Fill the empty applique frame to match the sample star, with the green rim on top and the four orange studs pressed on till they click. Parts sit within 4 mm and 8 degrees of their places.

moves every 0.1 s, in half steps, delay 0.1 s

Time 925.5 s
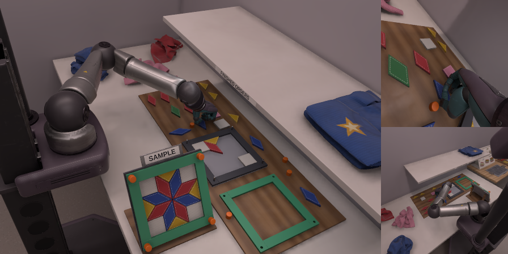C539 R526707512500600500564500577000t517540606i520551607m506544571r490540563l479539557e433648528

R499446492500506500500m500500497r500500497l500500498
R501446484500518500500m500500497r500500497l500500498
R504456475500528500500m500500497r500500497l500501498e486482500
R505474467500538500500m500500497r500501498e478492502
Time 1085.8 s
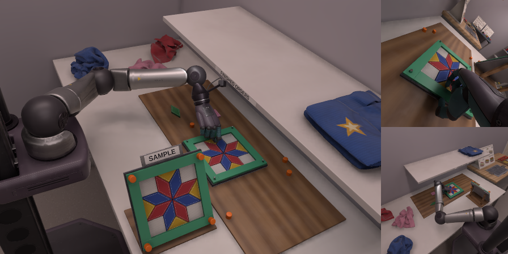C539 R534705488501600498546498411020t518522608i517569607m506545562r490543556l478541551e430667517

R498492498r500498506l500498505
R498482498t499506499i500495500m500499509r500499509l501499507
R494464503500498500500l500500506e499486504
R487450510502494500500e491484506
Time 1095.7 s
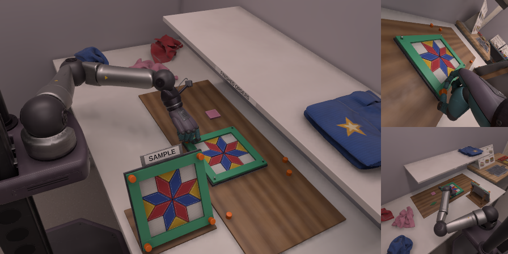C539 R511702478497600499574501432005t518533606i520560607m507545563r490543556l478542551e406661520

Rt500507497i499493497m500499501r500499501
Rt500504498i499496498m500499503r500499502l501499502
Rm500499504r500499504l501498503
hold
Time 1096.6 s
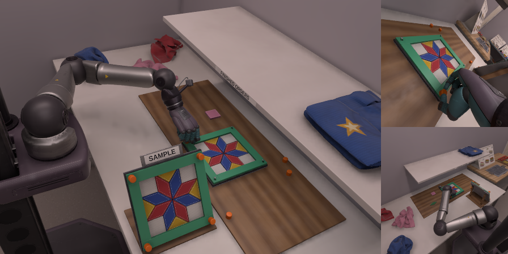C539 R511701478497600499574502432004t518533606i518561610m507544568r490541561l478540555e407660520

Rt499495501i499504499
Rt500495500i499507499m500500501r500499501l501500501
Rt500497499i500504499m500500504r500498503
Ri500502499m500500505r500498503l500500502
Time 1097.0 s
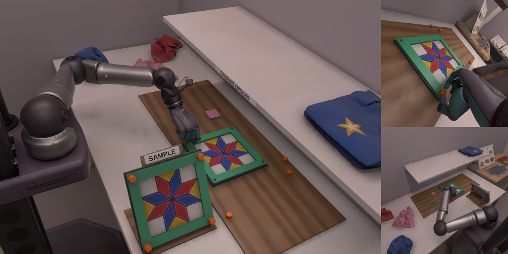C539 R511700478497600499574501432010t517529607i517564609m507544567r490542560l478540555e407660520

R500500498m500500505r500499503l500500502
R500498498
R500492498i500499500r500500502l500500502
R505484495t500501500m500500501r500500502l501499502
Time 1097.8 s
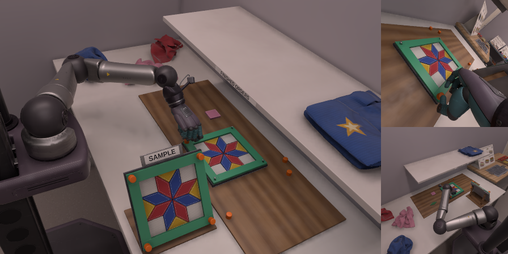C539 R515697477497600499575502434011t517529606i517565608m507544574r490540566l478539559e413657521

R620494456500484498500e624480488
R630496454502484498500e632482478
R634498452502482498500e631484470
R634500452502482498500
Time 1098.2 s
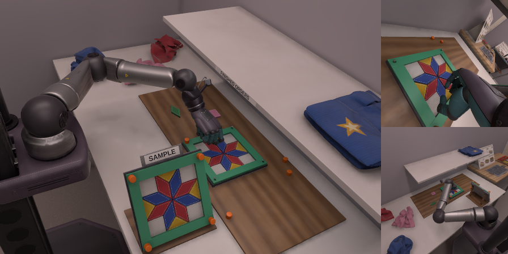C539 R533696471497600499580501440010t517529606i517565608m507544574r490540566l478539560e429654519

R634500452502482498500
R634498452501482496500e624480443
R636498451501482496500e621488434
R634498452501482496500e617494424
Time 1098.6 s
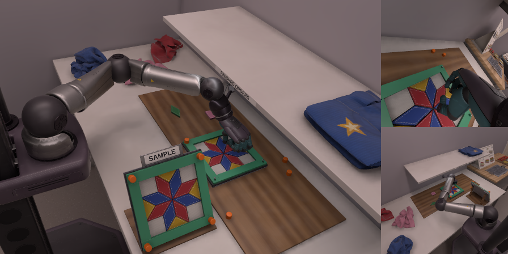C539 R559696462498600499586501450010t517529606i517565608m507544574r490540566l478539560e457650509

R636498453502482498500
R634502454502482498500
R632506454502482498500
R621516458501484496500e592504392
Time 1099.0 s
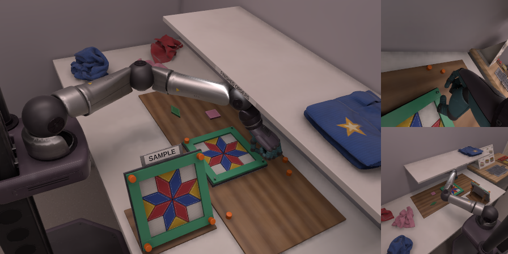C539 R579696456498600499591501458010t517529606i517565608m507544574r490540566l478539560e472648497

R601524463501488496500e575514399
R571530474502492498500
R540526485502494498500
R517516495
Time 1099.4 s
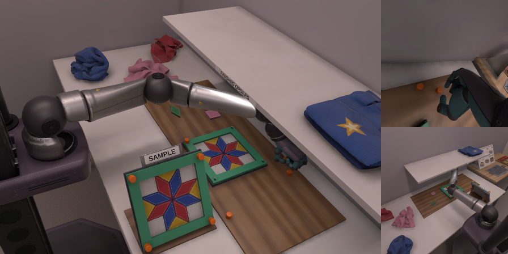C539 R598699449499600499594501465010t517529606i517565608m507544574r490540566l478539560e486649480

hold
hold
hold
hold
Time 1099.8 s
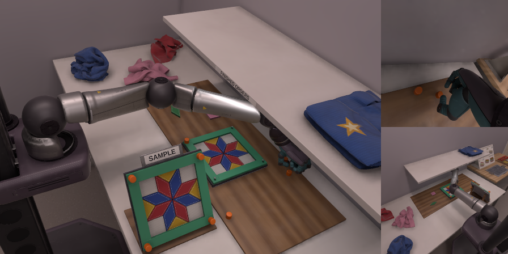C539 R600701449500600500594500467010t517529606i517565608m507544574r490540566l478539560e487650477

hold
hold
R498498500
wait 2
R498502500
R498506500
R498516500
R498524498
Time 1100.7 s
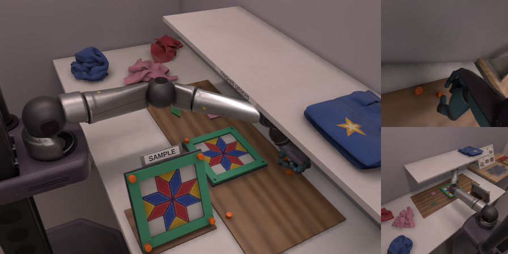C539 R600702449500600500594500467010t517529606i517565608m507544574r490540566l478539560e487650477

R498522498
R498516498
hold
R498504500
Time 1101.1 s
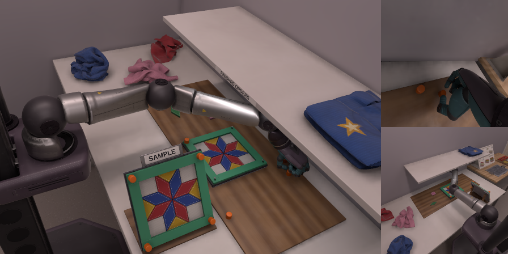C539 R600706449500600500594500467010t517529606i517565608m507544574r490540566l478539560e487652477

hold
R498500498t500504500i500495500
hold
Rt500504500i501495500
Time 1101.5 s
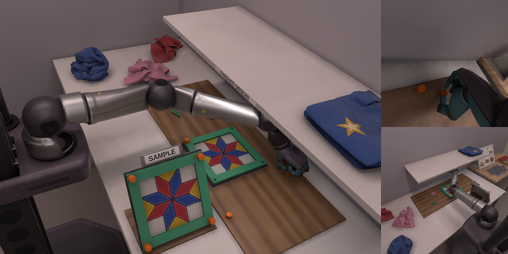C539 R600706449500600500594500467008t517531606i518563608m507544574r490540566l478539560e487652477

Ri501495500
Rt500499499i500498499
Rt501504497i501493496m500500498r500501498l501500498
Rt501509495i502490494m500500497r500500497
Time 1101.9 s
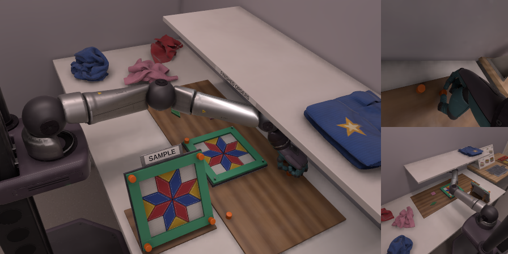C539 R600706449500600500594500467005t517532607i518560609m507544574r490540566l478539560e487652477

Rt501512494i502489494m500500497l501500497
R498494500t501513494i502487494m500500497r500500497
R498486500t501513493i502487493m500500497r500500497l501500497
R494468501m500500497r500500497
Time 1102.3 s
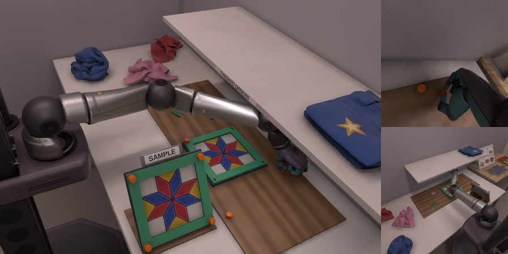C539 R600706449500600500594500467005t517532607i518560609m507544570r490540562l479539557e487652477

R486444502m500500497r500500497l500500498e496480513
R465432512m500500497r500500497l500500498
R435436525
R410456535m500500497r499501498l500501498
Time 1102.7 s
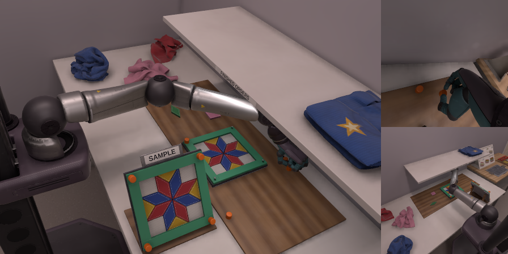C539 R597697450500600500594500467005t517532607i518560609m507544566r491540559l479539554e483648484

R397476541
R407492536
R433498523m500501498r500501499l500501499e448504553
R461500510e476510528
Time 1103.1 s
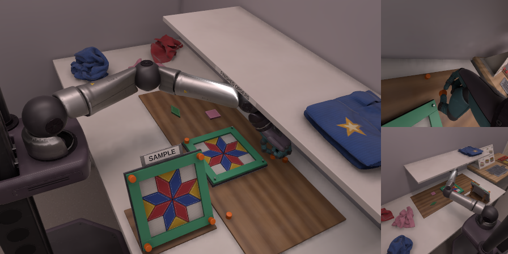C539 R583693456501600500594499467005t517532607i518560609m507544564r490541557l479540552e473645496

hold
Rr500502499l500501499
hold
hold
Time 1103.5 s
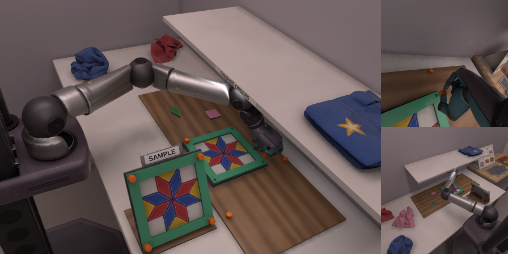C539 R578693458500600500594500467005t517532607i518560609m507545562r490543556l478542551e470646499

R498500500
R498504500
R500512500
R500518498
R500520498502500502500
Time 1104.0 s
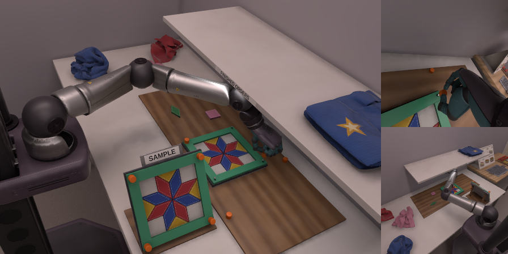C539 R578695458500600500594500467005t517532607i518560609m507545562r490543556l478542551e470647499

R498520498
R500518498
R500516498
R500510498
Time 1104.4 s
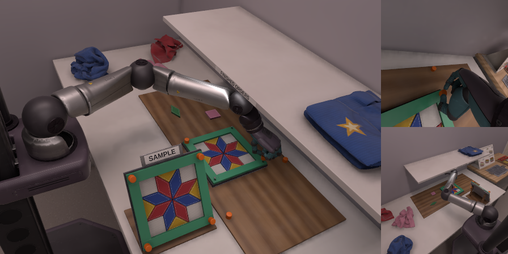C539 R578698458499600501594501467005t517532607i518560609m507545562r490543556l478542551e470648499

R498506498
hold
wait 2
R500502498
R500504498
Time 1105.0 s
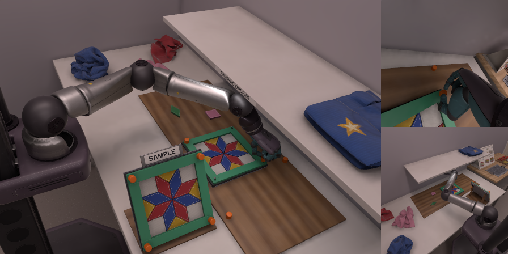C539 R578699458500600501594501467005t517532607i518560609m507545562r490543556l478542551e470648499

R500514498
R498520498e502518498
R498526498
R498532498
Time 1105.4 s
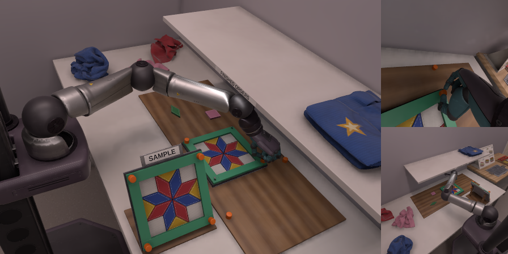C539 R578701458500600501594500467005t517532607i518560609m507545562r490543556l478542551e470649499

R498534498
R498534500
R500532500
R500530500
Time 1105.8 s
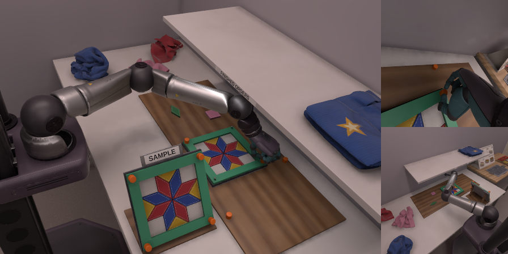C539 R578702458501600501594499466006t517532605i518561607m507545562r490543556l478542551e470650499

R500526500
R500520500
R500510500
R500498500
R500494500
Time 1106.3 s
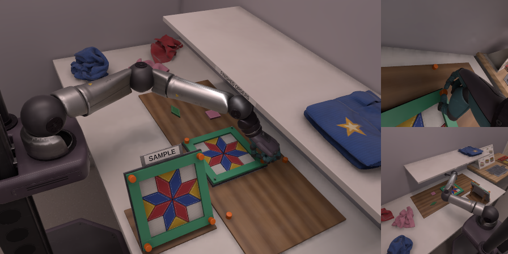C539 R578702458500600501594500466006t517532605i518561607m507545562r490543556l478542551e470650499

R500492500
R498492498
hold
hold
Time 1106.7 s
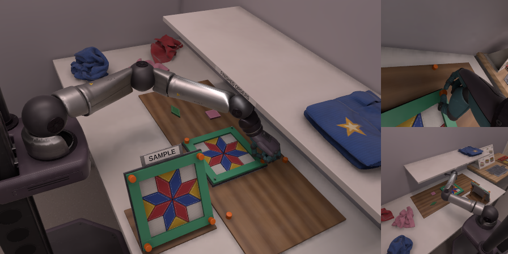C539 R578701458499600501594501466005t517532607i518560609m507545562r490543556l478542551e470649499

Rt501510495i502490495
Rt501503498i501496498
Rt500499500i500501500
Rt500496500i500503499
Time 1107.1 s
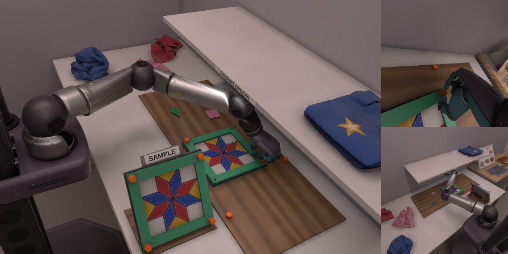C539 R578701458500600501594501467005t517532607i518560609m507545562r490543556l478542551e470648499

Rt499494500i499505499
Rt500497500i499506500m500499503r500498502l500499502
Ri499503500m500499506r500499504l500499503
R500500498m499500507r500497505l501498506
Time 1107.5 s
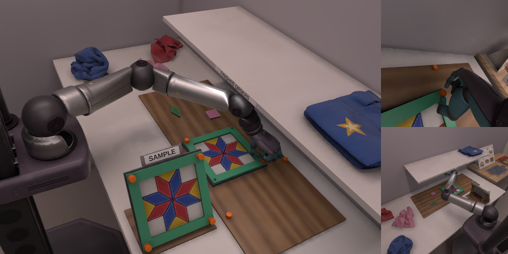C539 R578700458500600501594501467012t517527607i517565608m507544564r490542557l478541552e470648499

Rm499500506r500499506l501499504
R500496498m500500506
R500492498t500501500r500500504l500500502e498504500
R504482499m500500502e502500498
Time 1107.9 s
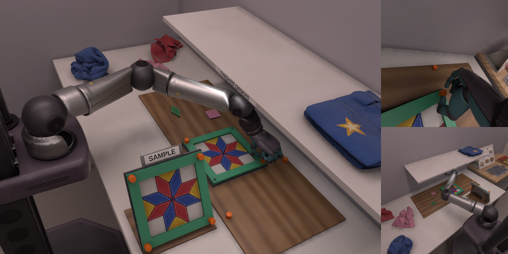C539 R578700458499600501594501467012t517528607i517566608m506544572r490540563l478540556e470648499

R513476504500502500500m500500501r500500502l500500502e507498493
R536474510500504500500e526498475
R559480517500504500500m500500501r500500501e542502459
R581496521500506500500e557510440
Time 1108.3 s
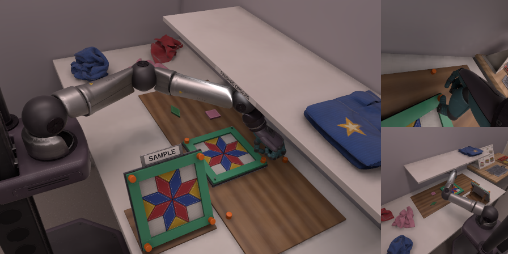C539 R583696460499600501594501465011t517529607i517566608m506544574r490540566l478540559e473648496

R591512526500506498500l501499501e565516427
R583522523500506498500
R566526518500504498500
R538524510
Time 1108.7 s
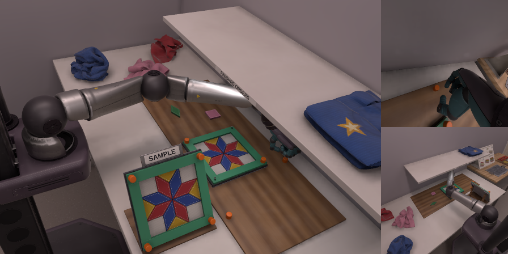C539 R596699463499600500593501462011t517529607i517566608m506544574r490540566l479539559e481650486

R519516505
hold
hold
hold
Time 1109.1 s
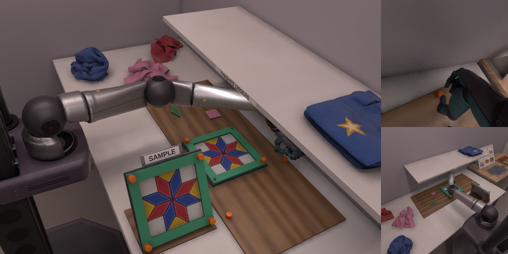C539 R600701464500600500592500462011t517529607i517566608m506544574r490540566l479539560e485651481

R498502498500502500500
R498508500
R498516498
R498524498
R498522498
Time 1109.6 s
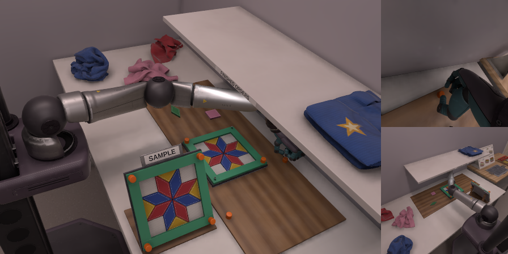C539 R600704464500600500592500461011t517529607i517566608m506544574r490540566l479539560e485652480

R498518498
hold
hold
hold
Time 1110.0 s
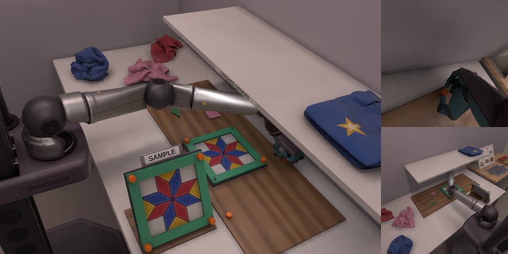C539 R600706464500600500592500461011t517529607i517566608m506544574r490540566l479539560e485653480

Rt500505500i501494500
hold
Ri501494500
Ri500494499
Rt501501497i501495497m500500499r500500499l500500499
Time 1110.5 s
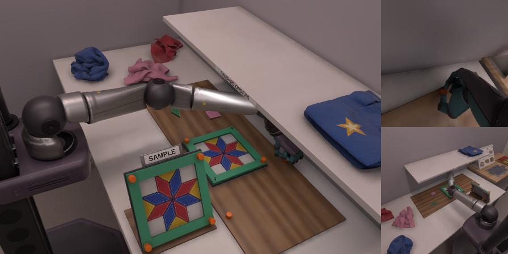C539 R600706464500600500592500461005t517533607i518561609m506544574r490540566l479539560e485653480

Rt501506495i502491494m500500497r500500497l500500498
Rt501511493i502489493l500500497
Rm500500497r500500497
R500494498t501513493i503487493m500500497r500500497l501501497
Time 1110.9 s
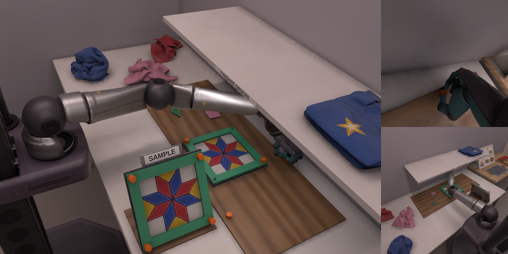C539 R600706464500600500592500461005t518532607i518560608m506544572r490540564l479539558e485654480

R500486498m500500497r500500497
R496470501i502487493m500500497r500500497l501501498
R491446506m500500497r500500497l500500498e492482511
R473434521
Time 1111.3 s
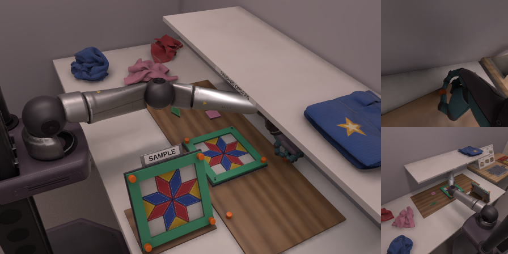C539 R600704464500600500592500461005t517532606i522560608m506544568r491540560l479540555e485652480

R450438539m500500497r500501497l500500498
R427454559
R407474574e416498595
R394490582m500501498r499501499l500501499e402510597
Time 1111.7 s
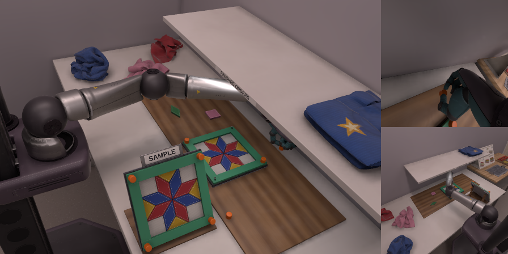C539 R592694472500600500592500461005t518532607i518560609m506544565r491541557l479540552e475648494

R389496587e397518590
R387500587
R389498587r500502499l500501499
R394500582e396508560
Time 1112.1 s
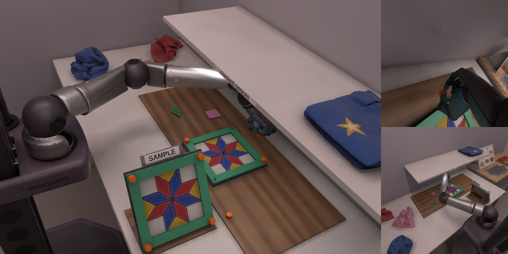C539 R575693485500600500592500461005t518532607i518560609m506545563r490541556l479541551e461650506

R403500577e406516546
R425498559
R450498539
R473500519
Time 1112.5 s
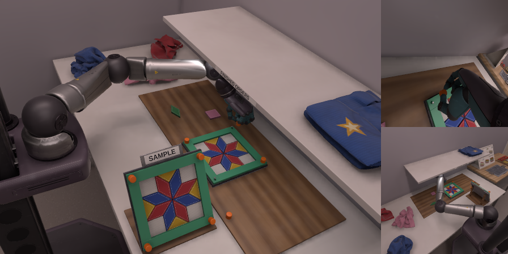C539 R557693499500600500592500461005t518532607i518560609m506545563r490543556l478542551e442653516

hold
hold
hold
hold
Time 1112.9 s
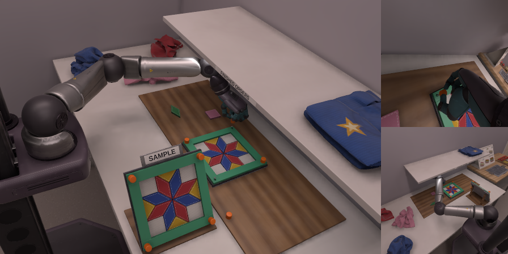C539 R555693501500600500592500461005t518532607i518560609m506545563r490543556l478542551e441653516

hold
hold
R501498496
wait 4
R498500498
R498504498
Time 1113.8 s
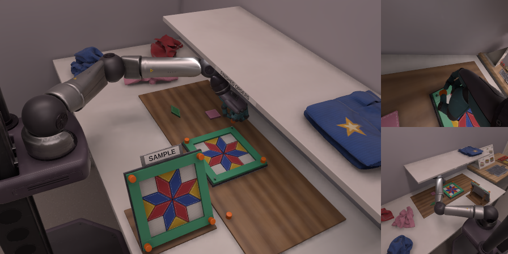C539 R555693501500600500592500461005t518532607i518560609m506545563r490543556l478542551e441652516

R498510498
R500516498
R500520498
R498520498
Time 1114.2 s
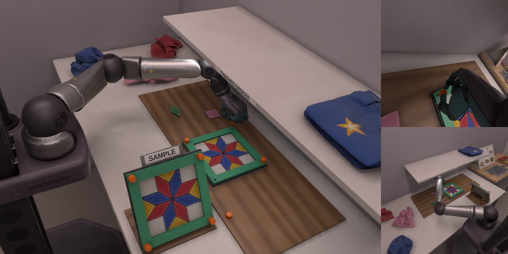C539 R555695501500600500592500461005t518532607i518560609m506545563r490543556l478542551e441653516

R498518498
R497514496
R499510496
R499506496
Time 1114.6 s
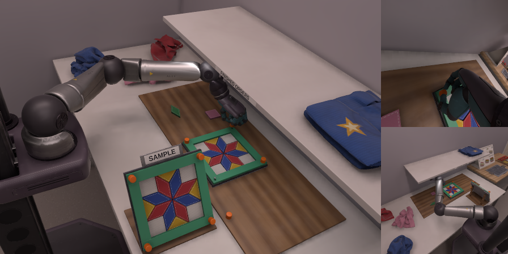C539 R555699501500600500592500461005t518532607i518560609m506545563r490543556l478542551e440655516

hold
R500500498
hold
hold
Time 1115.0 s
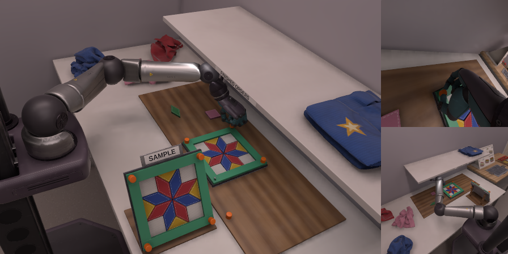C539 R555699501500600500592500461005t518532607i518560609m506545563r490543556l478542551e441655516

R500502498
R500504498
R500512498e502514498
R500520498e502518498
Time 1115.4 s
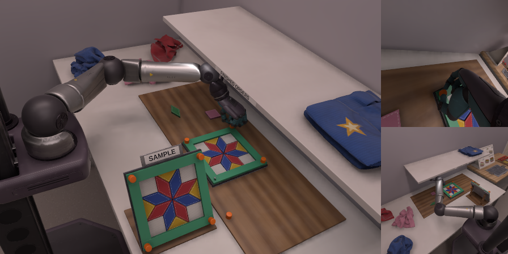C539 R555700501500600500592500461005t518532607i518560609m506545563r490543556l478542551e441655516

R498526498e502518498
R498530498e500516498
R498532498e502516498
R500532498
